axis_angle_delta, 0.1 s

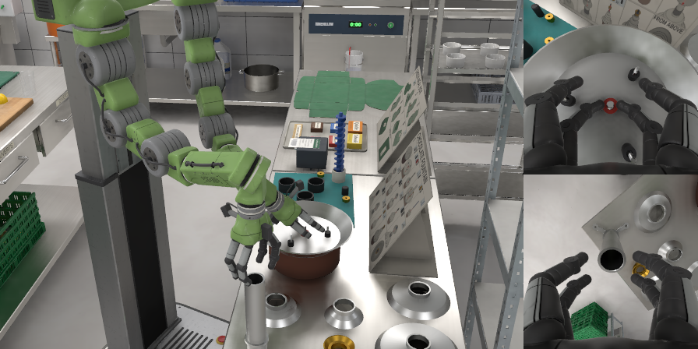R 587 -355 261, 0 0 -100, 22 98 0, 60, tips 18 -38 147, 18 38 147, -18 38 147, -18 -38 147. L 524 54 116, 37 58 -73, 84 -54 0, 75, tips 18 45 147, 18 -46 147, -18 -16 145, -18 16 145. Base. Camera 1198 -1354 1149, -44 76 -48, 87 49 -3

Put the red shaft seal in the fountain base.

right position: 0.0 0.0 0.0; gripper: 6.0; thumb: 0.0 0.0 0.0; index: 0.0 0.1 0.0; middle: 0.0 0.1 0.0; ring: 0.0 -0.1 0.0
left position: 0.0 0.0 0.0; gripper: 5.7; thumb: 0.0 -1.4 0.0; index: 0.0 1.1 0.0; middle: 0.0 -0.5 -0.1; ring: 0.0 0.5 -0.1
base: 0.0 0.0 0.0
